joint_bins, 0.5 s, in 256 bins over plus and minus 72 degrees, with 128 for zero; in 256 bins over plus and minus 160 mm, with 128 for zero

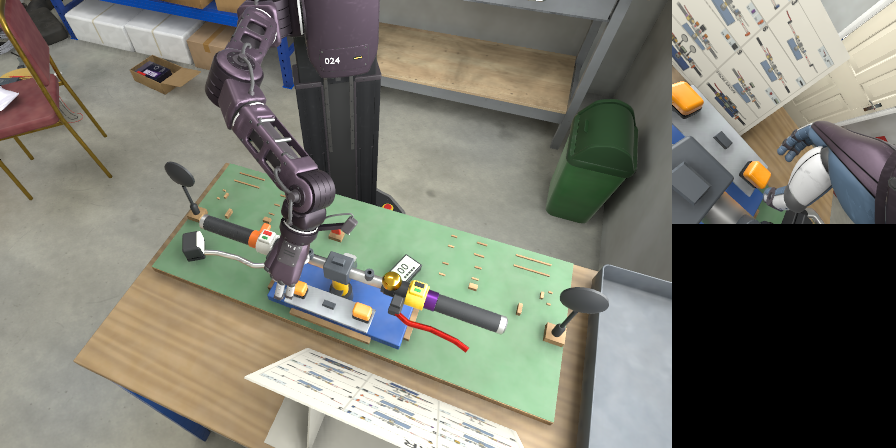R joints 101 17 -121 55 84 -72 66, 648 -173 1008, -24 -9 -97, 85 -50 -16, 42, tips 12 12 104, 20 66 105, 5 67 105, -8 35 51, -18 34 47. Torso joints 705. Base. Camera 1063 -110 1725, -59 4 -80, 12 99 -5

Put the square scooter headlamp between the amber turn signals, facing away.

144 161 124 162 124 134 120 127 128 128 128 128 128 128 128 128 128 128 129 128 128 128 128 127 128 128 128
